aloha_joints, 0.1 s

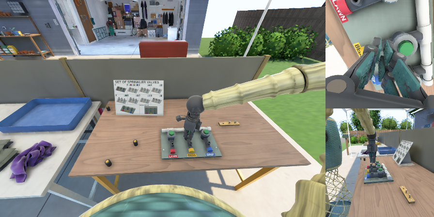R joints 127 44 48 135 -80 -63 21, 518 -156 122, 0 -1 -100, 84 -54 0, 7. Torso joints 608. Base. Head 0 41. Camera 135 0 665, 76 -1 -65, -1 -100 0
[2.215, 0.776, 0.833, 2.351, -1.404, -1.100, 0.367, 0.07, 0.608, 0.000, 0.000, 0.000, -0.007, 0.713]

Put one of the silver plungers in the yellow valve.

[2.189, 0.768, 0.822, 2.353, -1.439, -1.076, 0.363, 0.06, 0.608, 0.000, 0.000, 0.001, -0.007, 0.713]
